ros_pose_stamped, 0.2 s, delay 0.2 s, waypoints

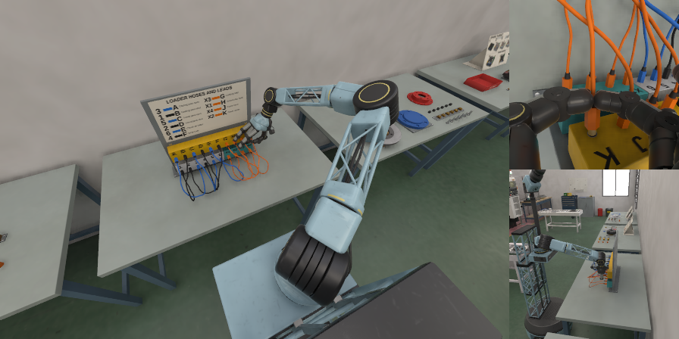R 745 -144 153, -3 45 -89, -6 89 45, 0, tips 0 -13 158, 30 95 176, 0 9 160, -30 96 176. Base. Camera 9 172 915, 57 -25 -78, -41 -91 0
pose: {position: {x: 0.7454, y: -0.1436, z: 0.1525}, orientation: {x: 0.033, y: -0.972, z: -0.232, w: 0.006}}
gripper: {position: 0.0000}
thumb: {thumb_x: 0.0000, thumb_y: -0.0129, thumb_z: 0.1581}
index: {index_x: 0.0303, index_y: 0.0946, index_z: 0.1759}
middle: {middle_x: 0.0000, middle_y: 0.0093, middle_z: 0.1605}
ring: {ring_x: -0.0303, ring_y: 0.0958, ring_z: 0.1758}
base: {forward: 0.0000, left: 0.0000, turn_left: 0.000}

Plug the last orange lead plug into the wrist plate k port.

pose: {position: {x: 0.7506, y: -0.1413, z: 0.1610}, orientation: {x: 0.021, y: -0.978, z: -0.198, w: -0.069}}
thumb: {thumb_x: 0.0000, thumb_y: 0.0000, thumb_z: 0.1502}
index: {index_x: 0.0303, index_y: 0.0943, index_z: 0.1760}
middle: {middle_x: 0.0000, middle_y: -0.0112, middle_z: 0.1470}
ring: {ring_x: -0.0303, ring_y: 0.0950, ring_z: 0.1763}
base: {forward: -0.0001, left: 0.0000, turn_left: 0.000}
